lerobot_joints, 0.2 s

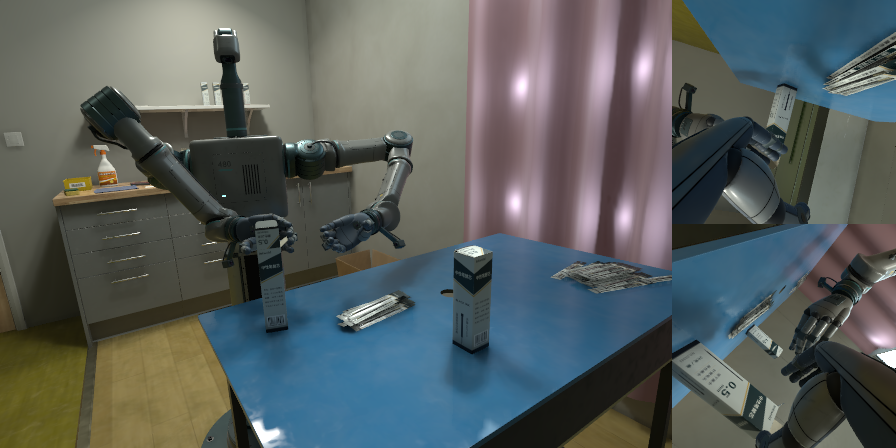R joints 124 10 37 132 -46 90 -152, 486 69 138, 100 5 2, -4 100 -3, 72, tips 15 4 122, 21 91 122, 4 91 123, -13 91 120, -28 92 103. L joints 49 100 101 129 -135 35 -117, 502 236 153, 91 -20 37, 0 88 47, 64, tips 15 -8 122, 21 -87 123, 4 -87 123, -12 -88 120, -27 -88 105. Torso joints 733. Camera 1237 88 357, -96 16 -23, 18 98 -6
{"right_j1.pos": 124.4, "right_j2.pos": 9.5, "right_j3.pos": 37.3, "right_j4.pos": 132.1, "right_j5.pos": -45.7, "right_j6.pos": 90.4, "right_j7.pos": -151.5, "right_grip.pos": 77, "right_thumb_x.pos": 15.1, "right_thumb_y.pos": 4.2, "right_thumb_z.pos": 122.0, "right_index_x.pos": 21.1, "right_index_y.pos": 91.0, "right_index_z.pos": 122.4, "right_middle_x.pos": 4.0, "right_middle_y.pos": 91.1, "right_middle_z.pos": 123.1, "right_ring_x.pos": -12.5, "right_ring_y.pos": 91.5, "right_ring_z.pos": 119.6, "right_little_x.pos": -27.8, "right_little_y.pos": 91.5, "right_little_z.pos": 103.3, "left_j1.pos": 48.6, "left_j2.pos": 100.2, "left_j3.pos": 100.9, "left_j4.pos": 128.9, "left_j5.pos": -134.8, "left_j6.pos": 34.6, "left_j7.pos": -116.7, "left_grip.pos": 69, "left_thumb_x.pos": 14.7, "left_thumb_y.pos": -8.4, "left_thumb_z.pos": 122.1, "left_index_x.pos": 20.9, "left_index_y.pos": -87.4, "left_index_z.pos": 123.0, "left_middle_x.pos": 3.9, "left_middle_y.pos": -87.1, "left_middle_z.pos": 123.1, "left_ring_x.pos": -12.2, "left_ring_y.pos": -87.9, "left_ring_z.pos": 119.8, "left_little_x.pos": -27.4, "left_little_y.pos": -88.2, "left_little_z.pos": 104.5, "t1.pos": 733.1}

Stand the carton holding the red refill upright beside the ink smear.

{"right_j1.pos": 126.3, "right_j2.pos": 9.8, "right_j3.pos": 38.3, "right_j4.pos": 134.7, "right_j5.pos": -44.5, "right_j6.pos": 91.7, "right_j7.pos": -152.7, "right_grip.pos": 77, "right_thumb_x.pos": 15.1, "right_thumb_y.pos": 4.0, "right_thumb_z.pos": 122.0, "right_index_x.pos": 21.0, "right_index_y.pos": 91.0, "right_index_z.pos": 123.0, "right_middle_x.pos": 4.0, "right_middle_y.pos": 91.4, "right_middle_z.pos": 123.1, "right_ring_x.pos": -12.5, "right_ring_y.pos": 92.0, "right_ring_z.pos": 119.6, "right_little_x.pos": -27.4, "right_little_y.pos": 91.7, "right_little_z.pos": 103.6, "left_j1.pos": 48.6, "left_j2.pos": 100.0, "left_j3.pos": 100.9, "left_j4.pos": 128.8, "left_j5.pos": -134.7, "left_j6.pos": 34.4, "left_j7.pos": -116.6, "left_grip.pos": 69, "left_thumb_x.pos": 14.8, "left_thumb_y.pos": -7.5, "left_thumb_z.pos": 122.1, "left_index_x.pos": 20.9, "left_index_y.pos": -86.5, "left_index_z.pos": 123.5, "left_middle_x.pos": 3.9, "left_middle_y.pos": -87.3, "left_middle_z.pos": 123.1, "left_ring_x.pos": -12.1, "left_ring_y.pos": -88.1, "left_ring_z.pos": 119.8, "left_little_x.pos": -27.4, "left_little_y.pos": -87.5, "left_little_z.pos": 105.0, "t1.pos": 733.0}
